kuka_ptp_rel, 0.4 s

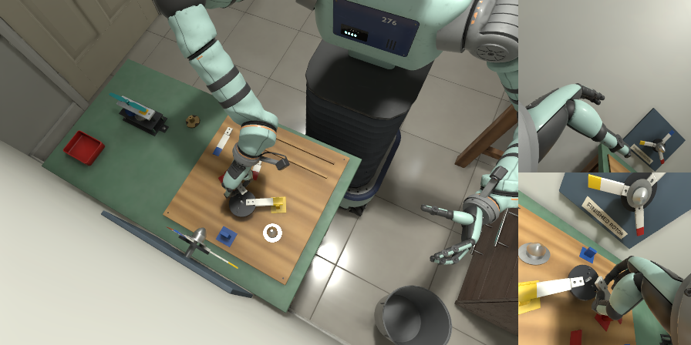R joints 124 43 -126 109 83 -67 143, 544 -134 67, -1 1 -100, 92 -39 -1, 5, tips 15 25 90, 15 50 92, 5 36 57. L joints -4 40 10 124 99 -14 42, 474 284 177, 48 -87 11, -86 -49 -12, 81, tips 13 10 103, 18 -89 104, 3 -89 105. Torso joints 195. Base. Camera 722 124 867, -27 -27 -92, -48 87 -11

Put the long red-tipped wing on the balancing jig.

R: PTP_REL {A1 -3.58, A2 -1.53, A3 0.99, A4 -3.91, A5 2.40, A6 -3.42, A7 4.32}
R: GRIP(2.1)
L: PTP_REL {A1 -0.08, A2 0.21, A3 -0.05, A4 0.12, A5 -0.05, A6 0.24, A7 0.05}
